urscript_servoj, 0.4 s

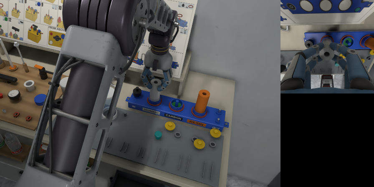R joints 2 42 83 0 55 87, 930 -22 127, -1 0 -100, 1 -100 0, 13, tips 19 -15 146, 18 14 146, -18 17 146, -18 -17 146. Torso joints 392. Camera 287 -162 748, 66 21 -72, 32 -95 2
servoj([0.0352, 0.7287, 1.4539, 0.0041, 0.9652, 1.5230])
rq_move(228)
set_thumb([0.019, -0.015, 0.146])
set_index([0.018, 0.014, 0.146])
set_middle([-0.018, 0.017, 0.146])
set_ring([-0.018, -0.017, 0.146])
set_torso([0.392])

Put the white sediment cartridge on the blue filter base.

rq_move(171)
set_thumb([0.018, -0.029, 0.147])
set_index([0.018, 0.029, 0.147])
set_middle([-0.018, 0.029, 0.147])
set_ring([-0.018, -0.029, 0.147])
